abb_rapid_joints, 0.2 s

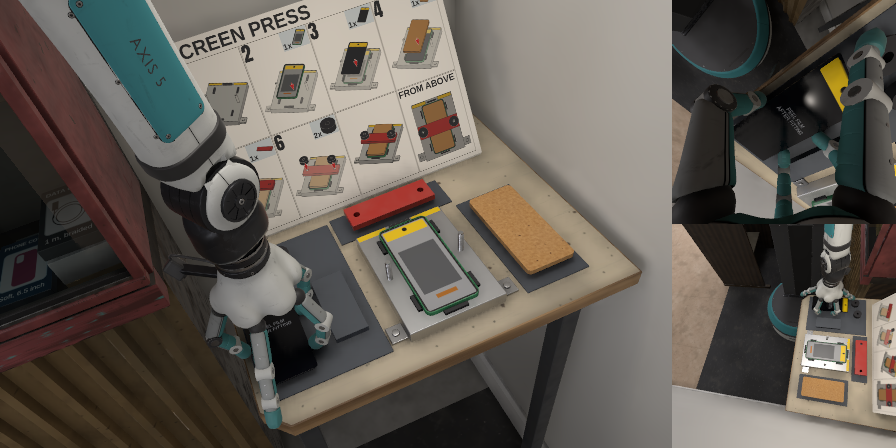R joints -30 49 123 -2 7 32, 395 193 18, 0 0 -100, 100 0 0, 77, tips 0 -46 146, 105 -34 136, 27 38 146, -27 38 146, -108 -35 133. Torso joints 858. Camera 423 -204 575, 13 69 -71, 92 -35 -17
MoveAbsJ [-30.0,49.2,123.3,-1.9,7.2,31.6], vmax, fine, tool0;
g_MoveTo 76.7;
Set_thumb [0.0,-46.2,146.2];
Set_index [105.2,-34.0,135.9];
Set_middle [26.9,37.6,146.5];
Set_ring [-27.4,37.7,146.4];
Set_little [-108.3,-35.5,133.1];
Set_torso [858.0];

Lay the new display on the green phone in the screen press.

g_MoveTo 61.9;
Set_thumb [0.0,-44.1,146.1];
Set_index [108.2,-35.3,132.9];
Set_middle [26.4,36.1,146.3];
Set_ring [-26.9,36.2,146.2];
Set_little [-105.8,-34.3,135.8];
